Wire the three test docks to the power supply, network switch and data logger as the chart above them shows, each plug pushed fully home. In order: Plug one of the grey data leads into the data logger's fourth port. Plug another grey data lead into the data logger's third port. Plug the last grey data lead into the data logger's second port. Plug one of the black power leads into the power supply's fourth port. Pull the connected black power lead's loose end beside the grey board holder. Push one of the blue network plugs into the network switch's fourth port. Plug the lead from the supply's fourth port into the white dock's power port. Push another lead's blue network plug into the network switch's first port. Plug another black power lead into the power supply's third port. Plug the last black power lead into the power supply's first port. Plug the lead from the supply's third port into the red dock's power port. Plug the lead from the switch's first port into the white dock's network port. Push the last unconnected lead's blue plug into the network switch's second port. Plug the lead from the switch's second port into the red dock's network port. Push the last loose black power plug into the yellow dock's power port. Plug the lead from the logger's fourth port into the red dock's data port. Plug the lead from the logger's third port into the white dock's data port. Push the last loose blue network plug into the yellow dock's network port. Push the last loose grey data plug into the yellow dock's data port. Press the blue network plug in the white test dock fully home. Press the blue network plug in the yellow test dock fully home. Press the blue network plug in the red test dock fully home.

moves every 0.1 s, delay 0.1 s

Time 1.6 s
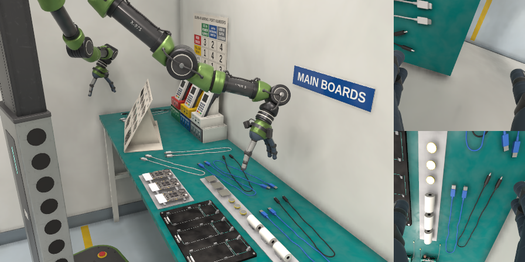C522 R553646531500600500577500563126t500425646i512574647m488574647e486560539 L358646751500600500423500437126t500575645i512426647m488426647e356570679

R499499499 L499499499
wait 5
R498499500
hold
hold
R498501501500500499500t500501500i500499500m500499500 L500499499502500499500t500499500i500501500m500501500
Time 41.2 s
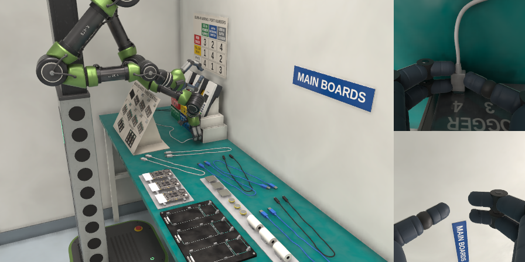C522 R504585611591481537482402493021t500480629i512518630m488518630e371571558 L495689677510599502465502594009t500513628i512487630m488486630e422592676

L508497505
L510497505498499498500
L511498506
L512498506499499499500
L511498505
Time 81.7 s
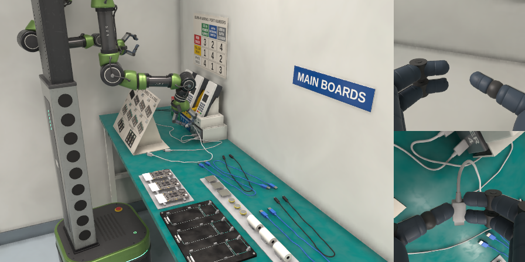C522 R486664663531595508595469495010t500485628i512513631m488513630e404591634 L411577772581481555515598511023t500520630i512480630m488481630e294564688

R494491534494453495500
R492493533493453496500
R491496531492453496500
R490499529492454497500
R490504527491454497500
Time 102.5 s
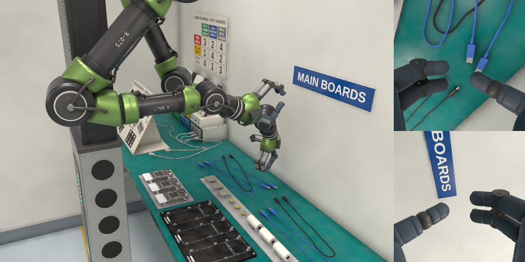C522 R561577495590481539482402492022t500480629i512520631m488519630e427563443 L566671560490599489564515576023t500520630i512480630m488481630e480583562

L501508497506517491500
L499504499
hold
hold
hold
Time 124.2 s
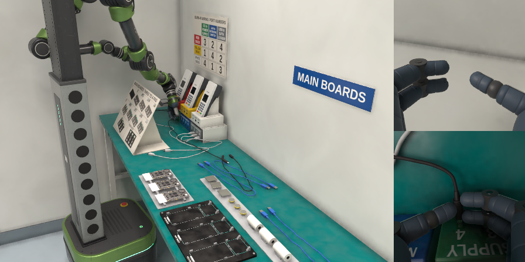C522 R463688749505600503456500590004t500488629i512510630m488510630e428589693 L418588785581481556515598510023t500520630i512480630m488481630e299575704

R503499501500498499500
R505499501500497499500t500506497i500493496m500495497
R507498502500495498500t500511494i500490494m500491495
R507499502500495498500t500510494i500492496m500491495
R507499502t500510494i500495498m500489494
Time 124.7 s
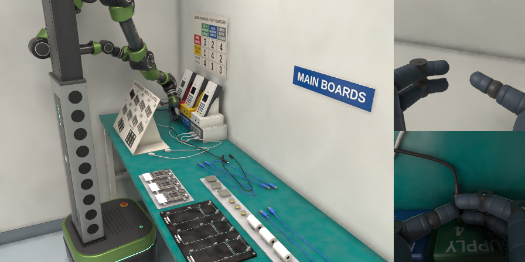C522 R464688749506600502453501588000t500491627i512503626m488510630e428589693 L418588785581481556515598510023t500520630i512480630m488481630e299575704

R508499503t500509495m500488493
R510499504t500509496m500487493
R511499505i500497499m500486492
Rt500510493m500487493
hold
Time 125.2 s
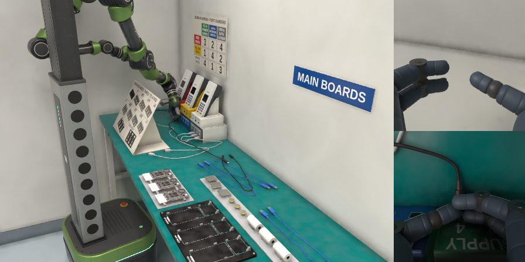C522 R465688749508600502450502587000t500493627i512501626m488511631e429588694 L417588785581481556516598511023t500520630i512480630m488481630e299575704

hold
hold
hold
R503499501t500509495i500498500m500487494
R496499497t500507497i500500501m500489495
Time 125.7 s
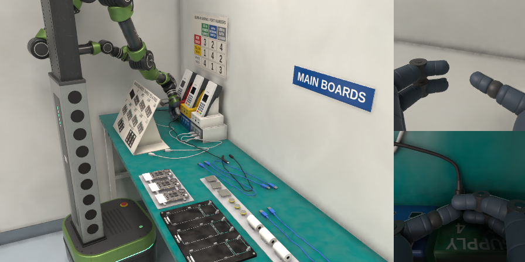C522 R465688749508600503450502587000t500493627i512501626m488511631e429588694 L417588784581481556516598511023t500520630i512480630m488481630e299575704

R495500496t500505497i500501501m500490495
Rt500502499i500500501m500494497
R497500497t500502500m500498499
Rt500502500i500499501m500498500
Rt500501500
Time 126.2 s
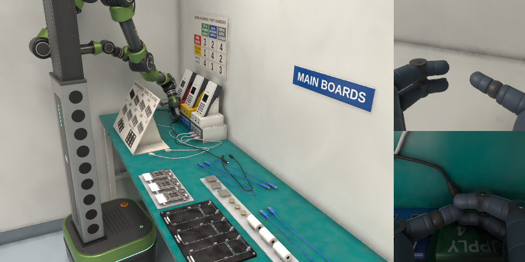C522 R464688749508600503451501587000t500495627i512503628m488504629e427590691 L418588785581482556515598510023t500520630i512480630m488481630e299575704

Rt500502500
hold
R499497499t500502499
R496481497t500498500i500503501m500502500
R492462494501500500500t500492501i500509502m500508500
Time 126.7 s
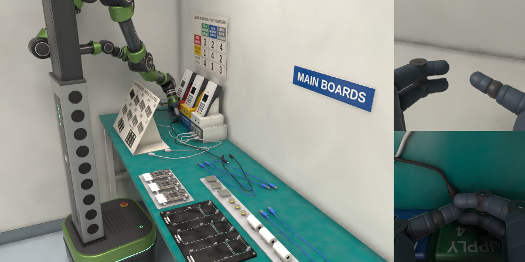C522 R464687749508600503451501587000t500495628i512503628m488504630e427590691 L418588785581481556515598510023t500520630i512480630m488481630e299575704

R492447492504501502500t500487502i500513502m500512501
R494447490505502504500i500512502m500511501
R498474492501506506500
R501503495495508507500i500503500
R502517498493508505500
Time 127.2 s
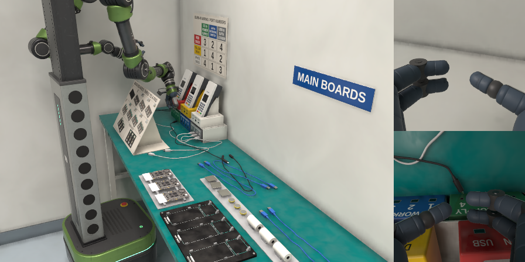C522 R461671746504600507453496588016t500483630i512516631m488516631e423596678 L418588785581481556515598510023t500520630i512480630m488481630e299575704

hold
R500504500498502501500
hold
hold
hold
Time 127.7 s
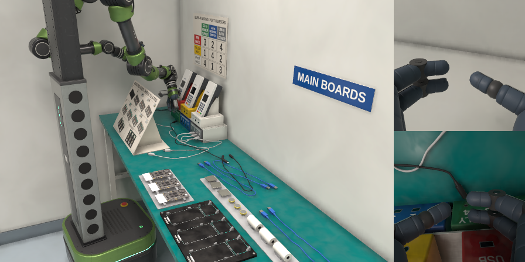C522 R462675746500600500459500591017t500482630i512517631m488517631e426593684 L418588785581482556515598510023t500520630i512480630m488481630e299575704

hold
R502515501500498500500t500496500i500504500m500504500
R504530503500497500500t500495500i500505500m500505500
R504540503500497500500
R503539502
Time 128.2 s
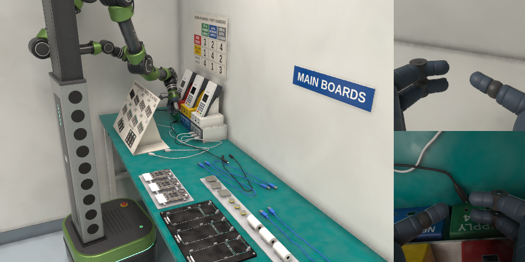C522 R462681746500600500457500590024t500479630i512520631m488520631e427592687 L418588785581481556515598510023t500520630i512480630m488481630e299575704

R501532500
R500524499
R499514499
hold
hold
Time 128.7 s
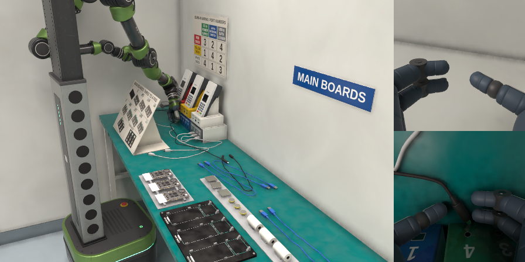C522 R463693747500600500457500590027t500477630i512521631m488522631e431586697 L418588785581481556515598510023t500520630i512480630m488481630e299575704

hold
hold
Rt500504500i500496500m500495499
Rt500505500i500495500
Ri500495500m500495500
Rt500505500i500495500m500495500
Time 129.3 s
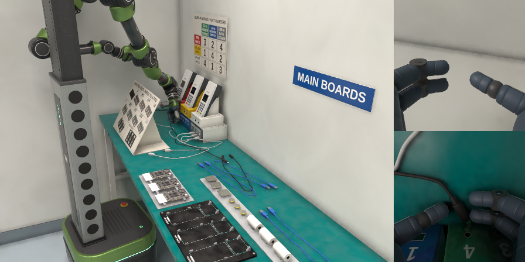C522 R463693747500600500457500590021t500480629i512518631m488518630e431585698 L418588785581481556515598510023t500520630i512480630m488481630e299575704

Rt500505500i500495500m500495500
Ri500495500m500495500
Rt500504500i500495500m500501500
Rt500499500i500495500m500501500
Ri500495500
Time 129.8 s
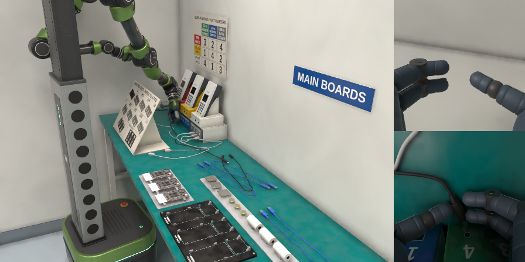C522 R463693747500600500457500590012t500484629i512512631m488514631e431585698 L418588785581481556515598510023t500520630i512480630m488481630e299575704

Ri500495500
R500500499i500495500
Rt500501500i500500499m500498499
Rt500503499i500499498m500497498
Rt500504498m500496498
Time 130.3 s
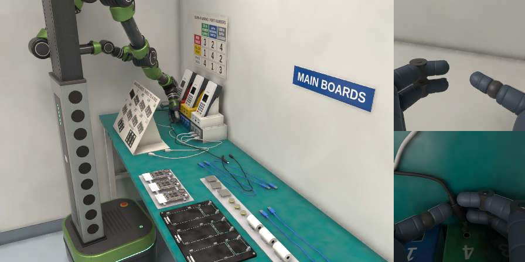C522 R463693747500600500457500590010t500484629i512506631m488515631e431585698 L418588785581481556515598510023t500520630i512480630m488481630e299575704

Rt500504499m500497499
hold
hold
Ri500498499
Rt500503499i500497499m500497499
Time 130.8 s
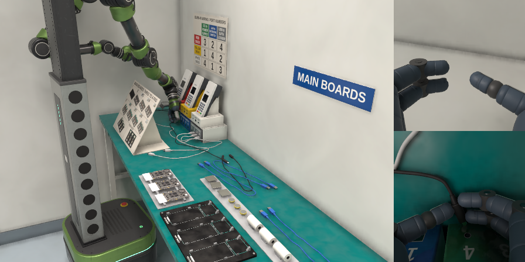C522 R463693747500600500457500590008t500485628i512507630m488513630e431585698 L418588785581481556515598510023t500520630i512480630m488481630e299575704

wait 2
R500499499
R500498499t500504498m500497499
R500495499
R500493499
R500487499
R500482499
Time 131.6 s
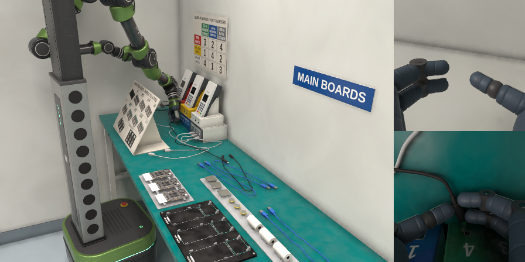C522 R463692747500600500457500590007t500486628i512507630m488513630e431587696 L418588785581481556515598510023t500520630i512480630m488481630e299575704

R500476499
R500473499
R500474499
R499478499
R500486499
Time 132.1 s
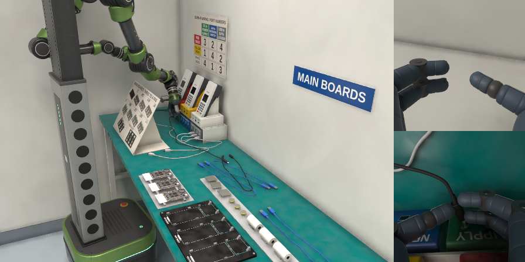C522 R463683747500600500456500590006t500486628i512507630m488512630e428591689 L418588785581481556515598510023t500520630i512480630m488481630e299575704

R499493499
Rt500502499i500498499
hold
hold
R494496494
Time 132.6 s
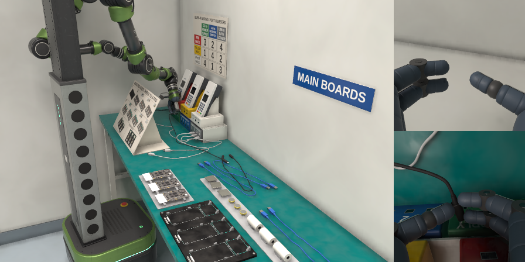C522 R463679747500600500457500590006t500486628i512507630m488512630e427592687 L418588785581481556515598510023t500520630i512480630m488481630e299575704

R489492488
R487491482
R489493481500499500500i500497499m500499500
R493496485
hold
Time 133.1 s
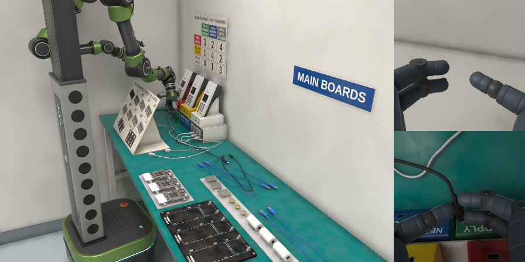C522 R460677743500600500457500590006t500486628i512507630m488511630e424595680 L418588785581481556515598510023t500520630i512480630m488481630e299575704

hold
Rt500503499
hold
hold
R500497499 L499497499
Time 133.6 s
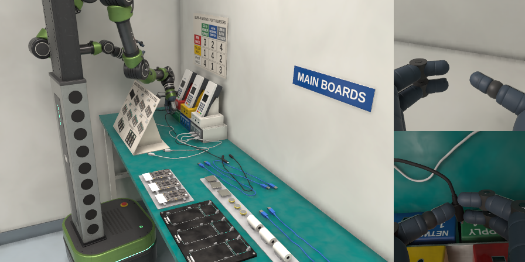C522 R459676741500600500456500590005t500487628i512507631m488511630e424596678 L418588785581481556515598510023t500520630i512480630m488481630e299575704

R500490499e500491501 L499490499e500491499
R500481499e500482501 L499481499e500482500
R500474499e500474501 L500474499e500474500
R500473499e500472501 L500472499e500472500
R499476499e500473501 L500476499e500474500
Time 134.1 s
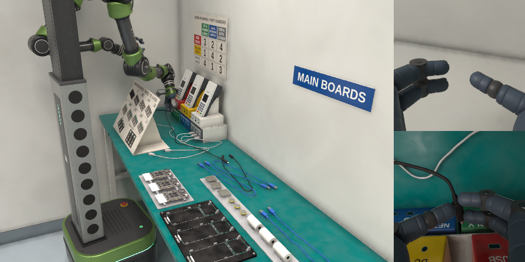C522 R459671741500600500456500590005t500487628i512507631m488511630e424592678 L418583785581481556515598510023t500520630i512480630m488481630e299571703

R499484499i500496498e500482501 L499484499e500482500
hold
hold
hold
L500498499 B500501500
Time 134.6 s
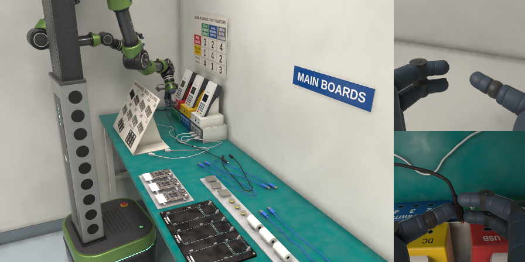C522 R459665741500600500456500590005t500487628i512507631m488511630e424585678 L418577785581481556515598510023t500520630i512480630m488481630e299564703

B502508500
B504516500
L499500501 B505517500
B503510500
hold
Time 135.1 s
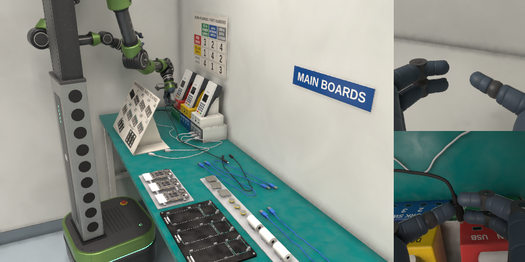C522 R457665744500600500456500590005t500487628i512507631m488511630e422585683 L416576789581481556515598511023t500520630i512480630m488481630e297564708

R501499497
hold
hold
hold
hold
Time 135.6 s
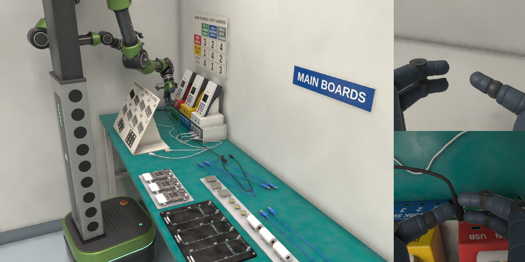C522 R457665745500600500456500590005t500487628i512507631m488511630e422585683 L416576789581481556515598511023t500520630i512480630m488481630e297564709

hold
hold
hold
Ri500495497
hold
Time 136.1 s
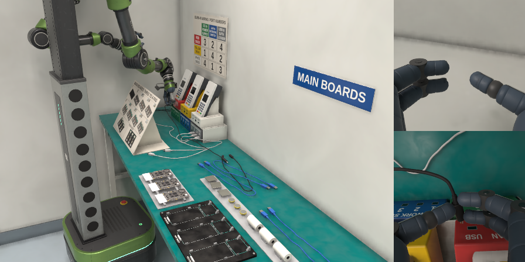C522 R457665746500600500456500590005t500487628i512507631m488511630e422585684 L416577791581482556515598510023t500520630i512480630m488481630e297564709

hold
R496515494
R493531489
R490546484
R490551484500501500500
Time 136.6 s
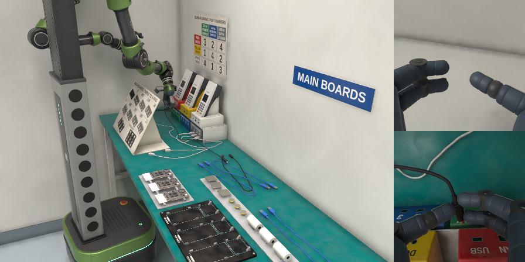C522 R456671744500600500456500590005t500487628i512507631m488511630e422585684 L416577790581481556515598510023t500520630i512480630m488481630e297564709

R492549486i500495496
R494543489t500503499i500494496m500498500
R496533493
R497525495
R499514498m500498499
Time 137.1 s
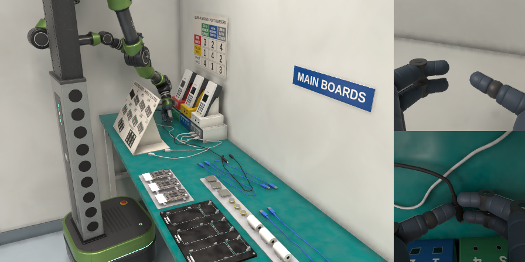C522 R453690739500600500457500590004t500487628i512507631m488511631e423583689 L416577790581481556515598510023t500520630i512480630m488481630e297564709

hold
R500502499i500495497m500499500
hold
hold
hold
Rt500501500i500498499
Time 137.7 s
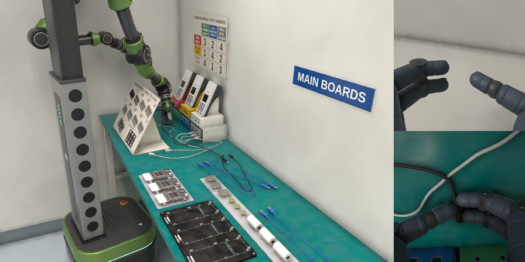C522 R453692739500600500457500590004t500487628i512506630m488510630e424581693 L416577790581481556515598510023t500520630i512480630m488481630e297564709

Rt500499500i500499500
Rt500498500i500502500m500502500
Rt500497500i500503500m500503500
Rt500496500i500505500m500505500
Rt500495500i500510500m500505500
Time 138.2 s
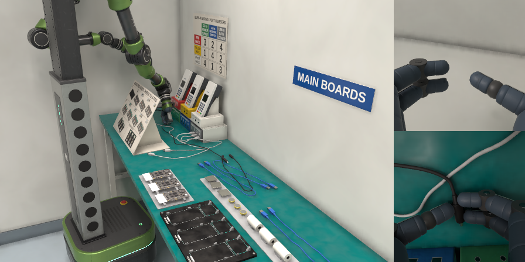C522 R453692739500600500457500590008t500485628i512507630m488512630e424581693 L416577790581481556515598510023t500520630i512480630m488481630e297564709

Rt500496501i500509500
Rt500499501
hold
Rm500501501
hold
hold
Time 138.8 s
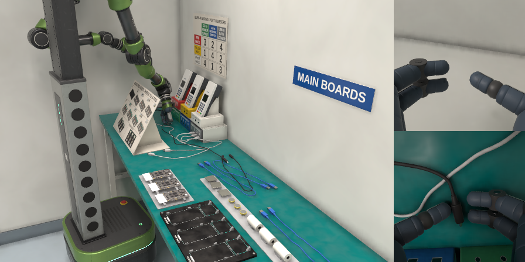C522 R453693739500600500457500590018t500482629i512517630m488517631e425581693 L416577790581481556515598510023t500520630i512480630m488481630e297564709

hold
R501498499500495500500
R502497499500492500500
R502499499501492500500
R502502498
R501503498
hold
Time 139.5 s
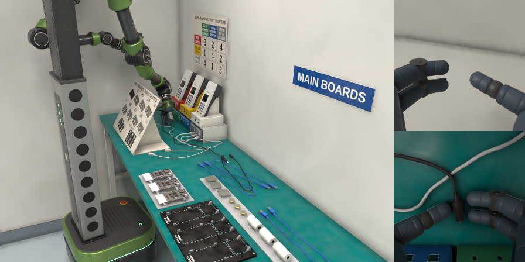C522 R454692739500600500450500587018t500482629i512517630m488517631e424582691 L416577790581481556515598510023t500520630i512480630m488481630e297564709

hold
Rt500500501
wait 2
Rt500505500i500495500m500495499
hold
R500501500t500505500m500495500
Rt500505500i500495500m500495500
Ri500495500m500495500
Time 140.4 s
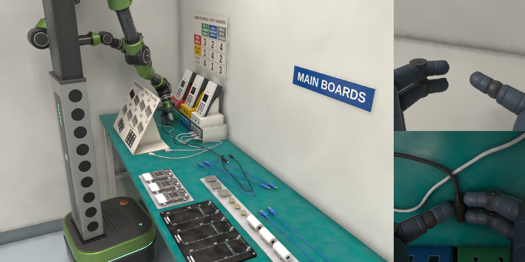C522 R454693739500600501450499586010t500486629i512513630m488513630e424582691 L416577790581481556515598510023t500520630i512480630m488481630e297564709

Rt500499500i500495500m500501500
Rt500501499i500500499m500499499
Rt500503498i500499498m500498498
R500499499t500505498m500496498
R500495499t500504498m500497499
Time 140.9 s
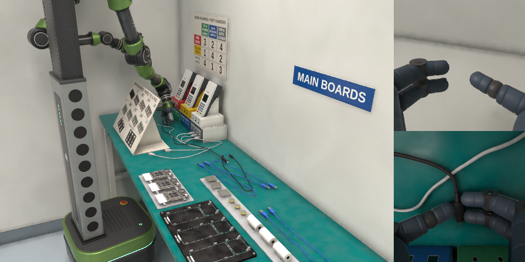C522 R454693739500600501450499586007t500487629i512511631m488512630e424582691 L416577790581481556515598510023t500520630i512480630m488481630e297564709

R499490499t500503499m500498499
R499484499t500502499
R499479499
R500474499
R500473499
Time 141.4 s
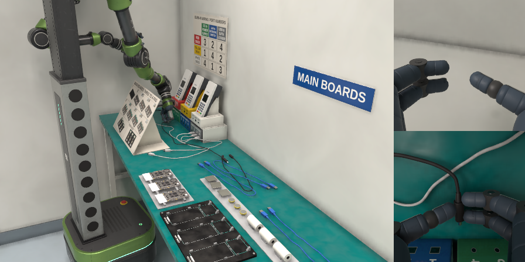C522 R454689739500600501450499586006t500488629i512511630m488511630e422584686 L416577790581481556515598510023t500520630i512480630m488481630e297564709

R500475499
R500482499i500498499
hold
R500496500
hold
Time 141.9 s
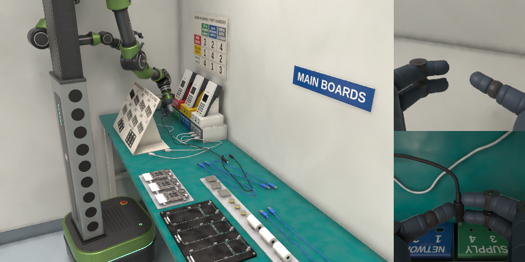C522 R454679739500600501450499586006t500488629i512511630m488511630e420586680 L416577790581481556515598510023t500520630i512480630m488481630e297564709

hold
hold
R502482503500501499500
R504464508499502499500
R506453512499504499500
R506457513499504499500t500503499i500497499
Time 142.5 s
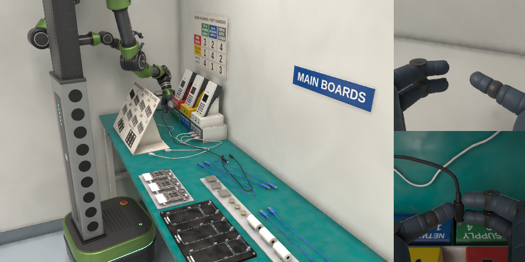C522 R455672741501600500451500587006t500488629i512511630m488511630e420587679 L416577790581481556515598510023t500520630i512480630m488481630e297564709

R505472509m500497499
R503486505t500504498i500497498
Rt500503499i500498499m500498499
hold
hold
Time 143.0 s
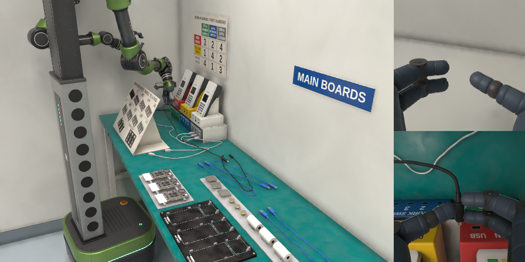C522 R456663744501600500453501589006t500488629i512511630m488511630e421586680 L416577790581481556515598510023t500520630i512480630m488481630e297564709

Rt500503498
R499501499 L500501499
R499507499e500508499 L500507499e500507500
R500515499e500517499 L500516499e500516500
R500524499e500525499 L499524499e500524500
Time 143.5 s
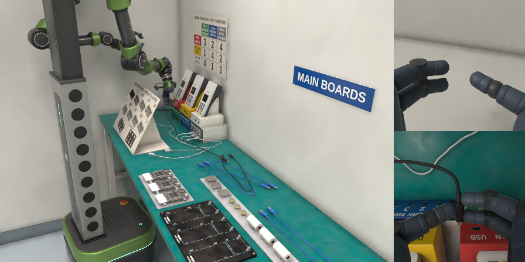C522 R456664744501600500453501589006t500488629i512511630m488511630e421586681 L416577790581481556515598510023t500520630i512480630m488481630e297564709

R500527499e500528499 L499527499e500527500
R500525499e500527499 L499524499e500526500
R500517499e500520499 L500517499e500519500
hold
hold
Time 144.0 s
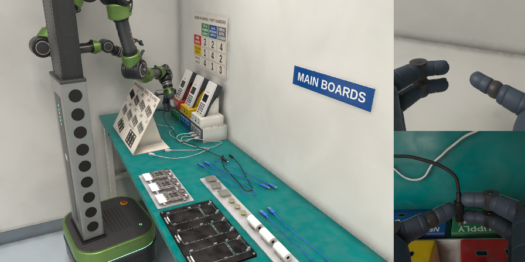C522 R456674743501600500453501589006t500488629i512511630m488511630e421597680 L416588790581481556515598510023t500520630i512480630m488481630e297574709

hold
R486503515
R474507529501501500500
R467517539
R472525534
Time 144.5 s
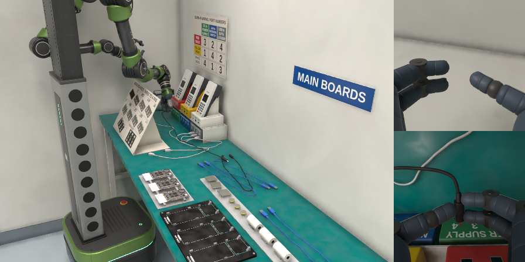C522 R452676749501600500454501589006t500488629i512511630m488511630e420596684 L416588790581481556515598511023t500520630i512480630m488481630e297575709

R495528511i500497499m500496499
R519526486501501501500t500504498
R536522473i500496498
R538518474i500497498
R526511484t500503499i500497499m500498499
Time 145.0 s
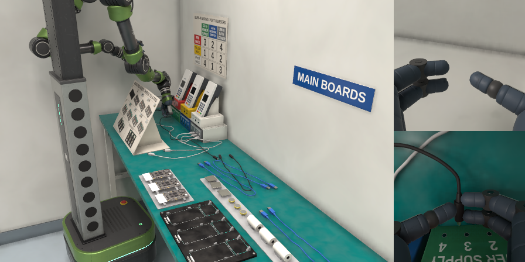C522 R454687750501600500455500589005t500488629i512510630m488510631e422593692 L416588791581481556515598510023t500520630i512480630m488481630e297575709

R513505493t500504498m500497498
Rt500503499m500498499
hold
hold
hold
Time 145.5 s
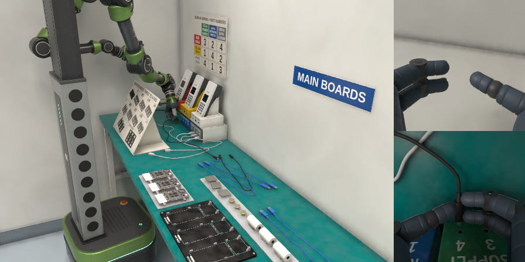C522 R459689748501600501455500589005t500488629i512510631m488511631e425593691 L416588791581481556515598510023t500520630i512480630m488481630e297575709

R503498500499497501500
R505497501499495502500
R505497502499495502500
hold
R501499500
